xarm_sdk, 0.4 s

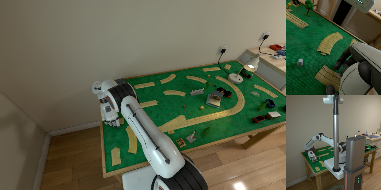R 585 170 749, 2 -15 -99, -100 -7 0, 30, tips 22 31 157, 23 102 158, 9 61 105, -14 57 94, -30 55 85. Base. Head -16 47. Camera 19 136 1617, 66 -19 -73, -27 -96 0
arm.set_servo_cartesian([584.9, 170.1, 749.4, -179.7, -8.5, -86.0])
arm.set_gripper_position(187)
arm.move_thumb(22.5, 30.5, 157.4)
arm.move_index(22.9, 102.2, 158.3)
arm.move_middle(9.3, 61.4, 105.0)
arm.move_ring(-13.9, 57.1, 93.7)
arm.move_little(-30.3, 55.1, 84.6)
base.move(0.0, 0.0, 0.0)
head.move(-15.7, 46.8)

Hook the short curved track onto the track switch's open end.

arm.set_servo_cartesian([585.0, 170.0, 739.5, -179.6, -8.5, -86.0])
arm.move_thumb(22.4, 30.6, 157.4)
arm.move_index(22.4, 102.6, 158.7)
arm.move_middle(9.2, 61.4, 105.1)
arm.move_ring(-14.2, 56.8, 94.2)
arm.move_little(-30.1, 55.1, 84.7)
